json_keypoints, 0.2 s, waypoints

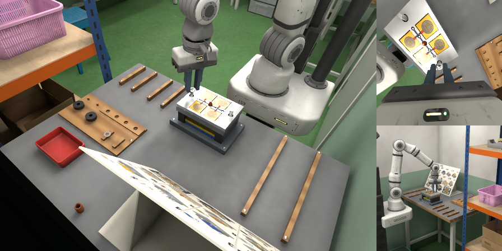R 394 -132 125, 0 0 -100, 87 -50 0, 18. Camera 850 153 545, -57 -36 -74, -58 81 6
{"arm": {"points": [394.8, -131.7, 245.4, 378.0, -122.3, 125.5, 410.9, -141.1, 125.4]}}

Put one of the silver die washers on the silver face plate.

{"arm": {"points": [394.7, -131.3, 242.8, 385.7, -126.6, 122.8, 403.3, -136.7, 122.8]}}
